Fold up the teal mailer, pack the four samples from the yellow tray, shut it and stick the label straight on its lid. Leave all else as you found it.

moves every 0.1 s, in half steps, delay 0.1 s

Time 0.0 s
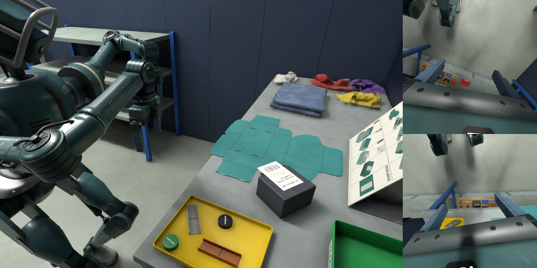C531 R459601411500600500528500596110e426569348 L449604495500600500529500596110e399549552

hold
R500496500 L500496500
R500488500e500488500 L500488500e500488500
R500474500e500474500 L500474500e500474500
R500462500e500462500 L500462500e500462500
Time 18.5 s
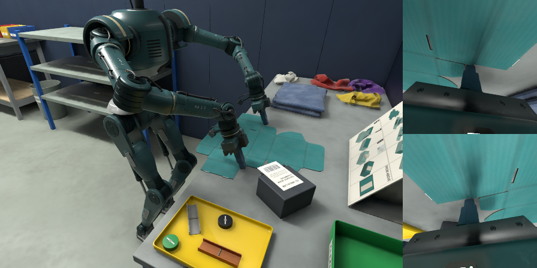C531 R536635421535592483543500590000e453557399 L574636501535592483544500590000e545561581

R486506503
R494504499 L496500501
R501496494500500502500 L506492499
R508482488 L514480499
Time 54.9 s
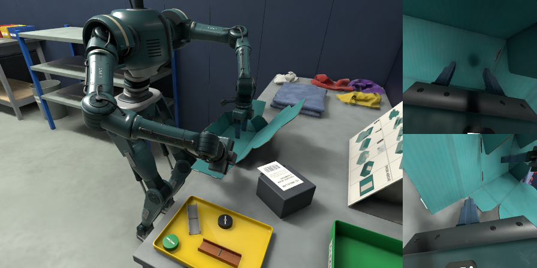C531 R533630418543570557529429564000e439570398 L543637478499600499553501585063e546544544

R566530541501502504500
R525516546e520502507
R484494533
R466490545
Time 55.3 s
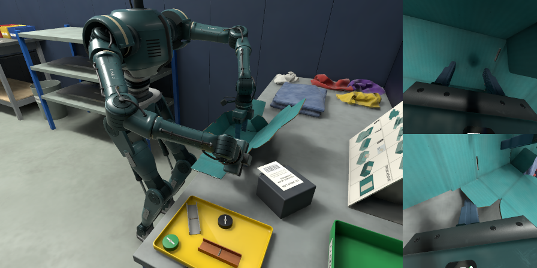C531 R538631423543570557531429564000e444570400 L543637478499600499553501585063e546545544

R462496550500498502500
R469500552
R477498551
R487496551
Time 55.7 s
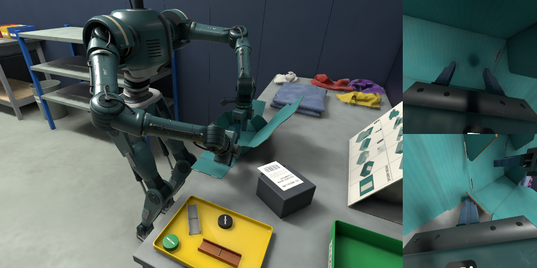C531 R532629434542570557530429564000e437569397 L543637478499600499553501585063e546545544

R501494551
R515496550
R525500546
R525504534
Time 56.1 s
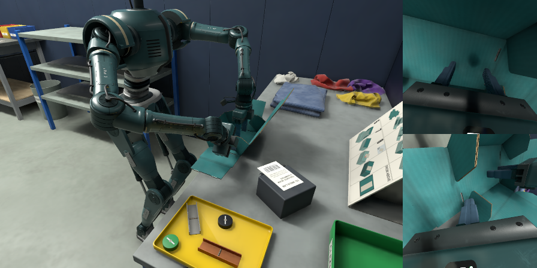C531 R533628444542570557531430564000e439570398 L543637478499600499553501585063e546545544

R522506520
R514506508
hold
hold
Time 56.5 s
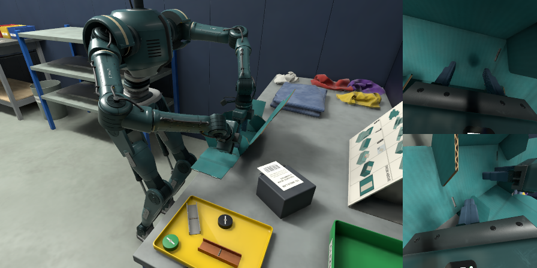C531 R536629447542570558530429564000e442570399 L543637478499600499553501585063e546545544

hold
hold
R504504497
hold
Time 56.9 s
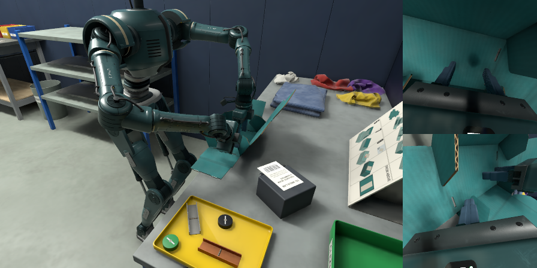C531 R536629447542570558530429564000e442570399 L543637478499600499553501585063e546545544

R504504497
hold
hold
hold
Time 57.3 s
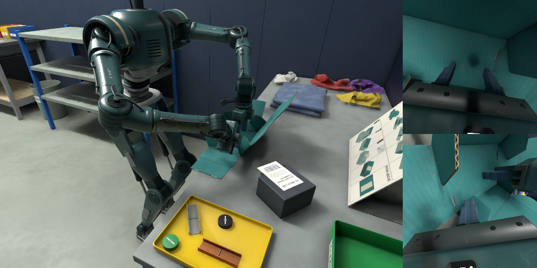C531 R536629447542570558530429564000e442571400 L543637478499600499553501585063e546545544

R486502478e486488490
R472500458
R473504444
R479510443500500500500
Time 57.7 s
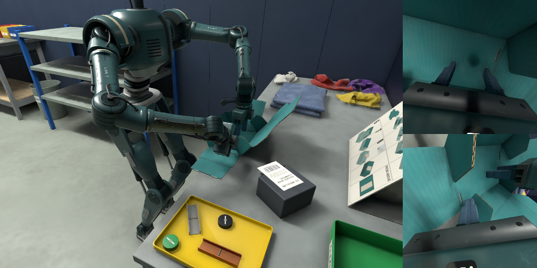C531 R531628440542570557530429564000e437569397 L543637478499600499553501585063e546545544

R466506445495500497500
R445500453488500492500
R424492463481502485500
R410492474478502482500
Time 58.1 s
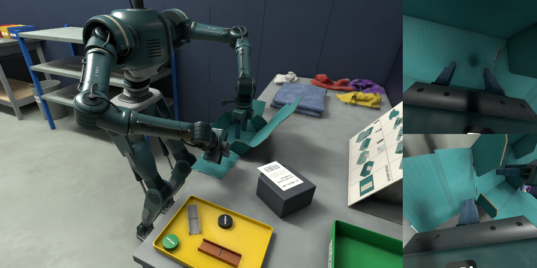C531 R520628430547572551526433569000e424565394 L543637478499600499553501585063e546544544

R405500491476502480500
R407510505474504478500
R421512511476504480500
R431512511480504481500
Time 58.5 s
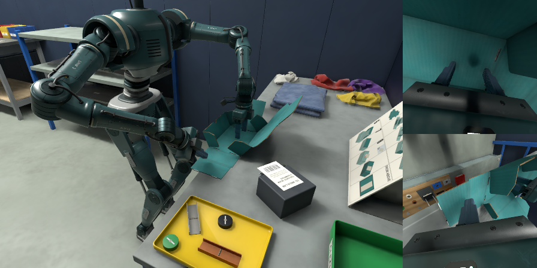C531 R500629430560571536519443580000e402556393 L543637478499600499553501585063e546545544

R441516509483502483500
R452528507483502487500
R464538505486502488500
R476550502490500490500
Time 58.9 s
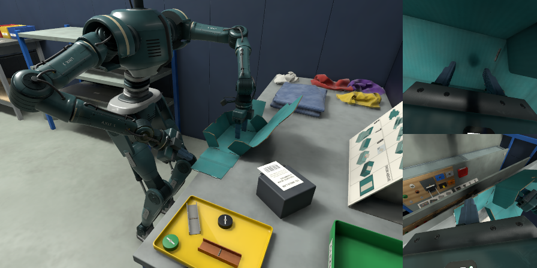C531 R489633431568568527514451586000e394554395 L543637478499600499553501585063e546545544

R497568492495500495500
R521576482
R540554474
R546516471
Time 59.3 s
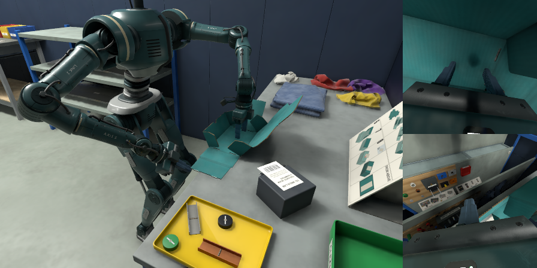C531 R492646429570566526513453587000e398563396 L543637478499600499553501585063e546544544

R534484477
R520462486
R509450492e490466492
R507438495
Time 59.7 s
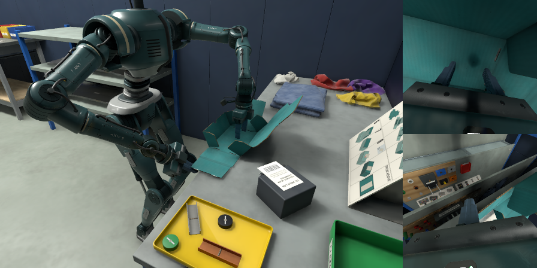C531 R496640426570567525513453587000e401558393 L543637478499600499552501585063e546545544

R511422504
R517412515
R523412528 L499528504
R532416541
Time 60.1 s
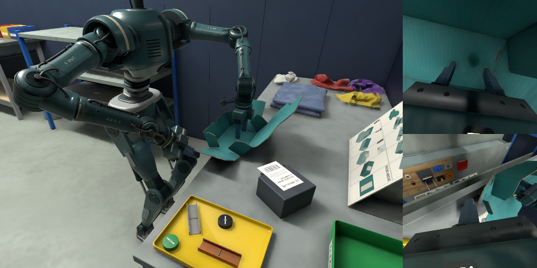C531 R499622429570567525513453587000e398551393 L543637478500600499552501585063e545545544

R538426552
R544436563
R548452571
R551466576
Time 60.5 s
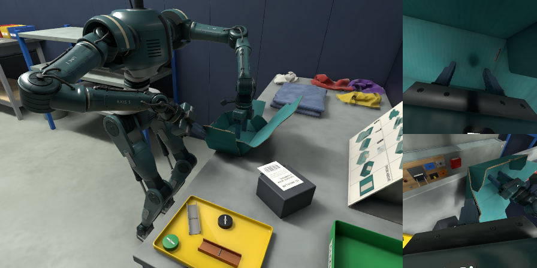C531 R507609442570567525513453587000e405555392 L543637478499600499552501585063e546545544

R553480580
R551492576
R537500556e565538512
R522506533e538520507
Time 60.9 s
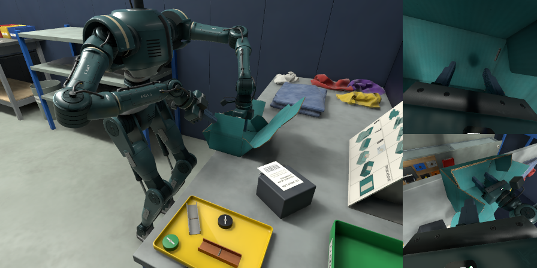C531 R516606458570567525513453587000e421566394 L543637478499600499552501585063e545544544

hold
R505504503
hold
hold
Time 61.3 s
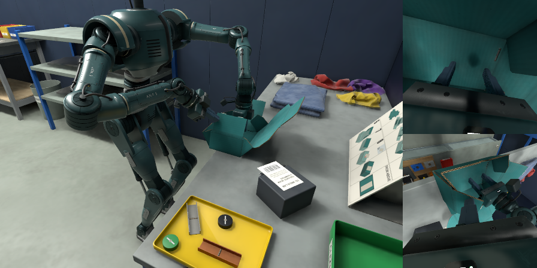C531 R517606459570567525513453587000e423567394 L543637478499600499552501585063e545545544

R489500472
R473498442
R464504427500498500500
R463512430
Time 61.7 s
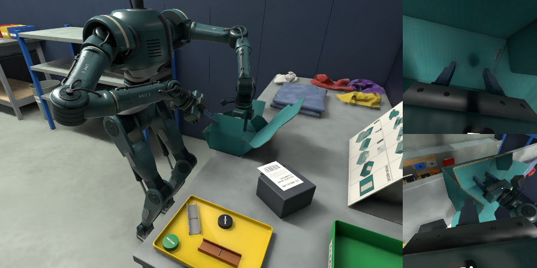C531 R512606450570567526512453587000e413560392 L543637478499600499552501585063e545545544

R463524434
R466532435
R469540441
R471536444498500502500
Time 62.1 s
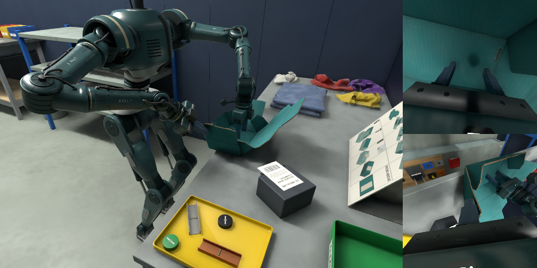C531 R504611436570567526512453587000e401552392 L543637478499600499552501585063e545545544

R483488460488494510500
R498434480477486516540
R509416494471478522540
R514428501468472524540
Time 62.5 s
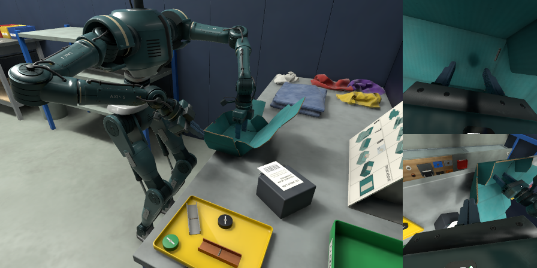C531 R502602431561576521508467594010e400547392 L543637478499600499552501585063e545545544

R526460511468464524540e583502485
R538490517470458524540e606510489
R542506521472454525540
R542508521472454525540
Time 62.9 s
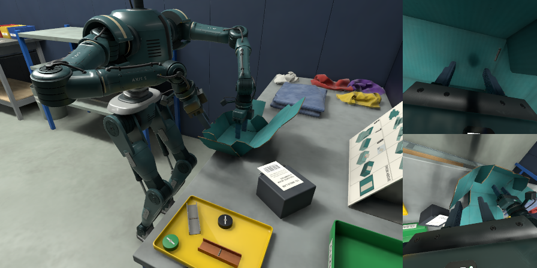C531 R508598434541590517483489598046e420549389 L543637478499600499552501585063e546545544

R542506519472456523540
R542508517472456523540
R539512515474454523537
R537520514477454520500
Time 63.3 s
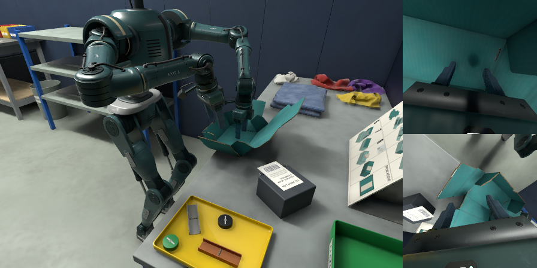C531 R516599438520598508451503587082e442549393 L543637478499600499552501585063e546545544

R533532512483450519500
R526542509487448519500
R524546508489446516500e554502527
R524544508491450516500
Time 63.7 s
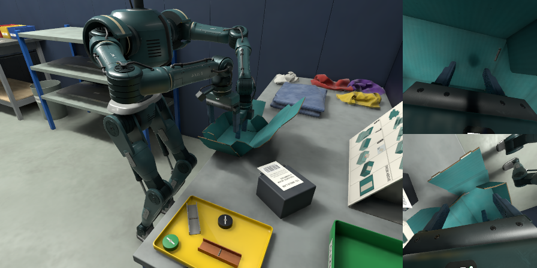C531 R522607441505600502422503562101e456550399 L543637478499600499552501585063e546545544

R517526505494468509500
hold
R502504498
hold
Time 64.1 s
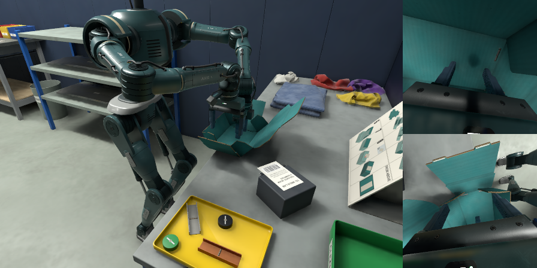C531 R524610442501600499414501551101e460551401 L543637478499600499552501585063e546545544

R504506497500500500505
R504522501
R505540503502500502497
R503540504
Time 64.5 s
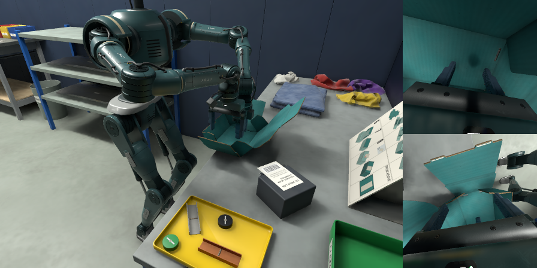C531 R524614442501600500414501551103e460553402 L543637478499600499552501585063e546545544

R502528500
R504516499
R502516500500500500496
R501518504
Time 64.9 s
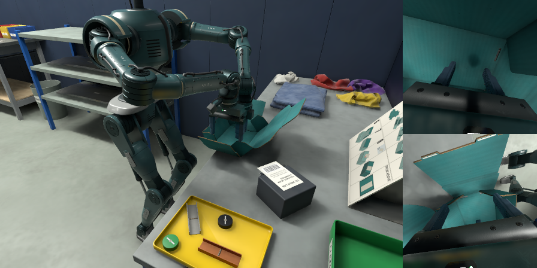C531 R524617442502600499414502551098e460554402 L543637478500600499552501585063e545545544

R499518506500500502487
R500518510
R502518510502498502483
R502518512503498504500
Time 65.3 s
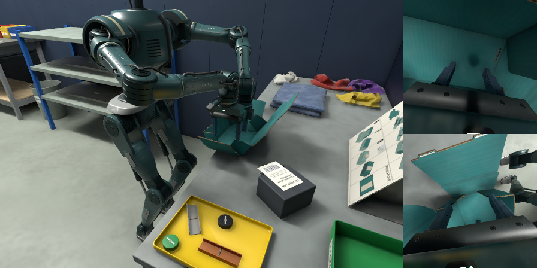C531 R524617444502600498414503551076e461554403 L543637478500600499552501585063e545545544

R502518510503498504489
hold
R500516502
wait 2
L497484507504502499487
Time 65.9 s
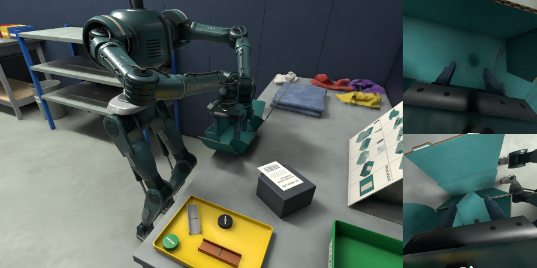C531 R524617445502600499413502550064e462555403 L543637478500600499552501585063e546545544

L497442507504500499500e506456509
Re500506502 L500402500e507434517
L500392502500498500500e506434519
R498516500503500504500 L501394504500498500500e502436524
